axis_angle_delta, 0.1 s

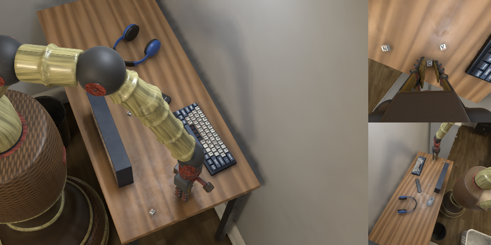R 604 -152 27, 0 1 -100, 69 73 0, 24. Base. Camera 456 -691 1401, 11 51 -85, 99 -13 5

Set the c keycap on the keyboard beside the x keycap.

position: 0.0 0.0 0.0; gripper: 1.4
base: 0.0 0.0 0.0
